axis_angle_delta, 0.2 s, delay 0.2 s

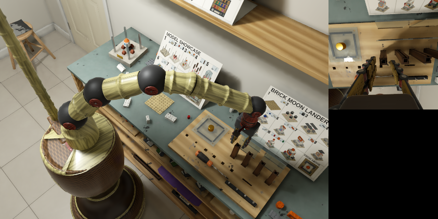R 603 -500 170, 0 0 -100, 15 -99 0, 40. Base. Camera -52 -788 1298, 35 47 -81, 79 -61 -1

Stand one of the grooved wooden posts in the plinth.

position: -0.1 0.0 -1.9; rotation: 0.96 0.27 -0.04 0.1
base: 0.0 0.0 0.0
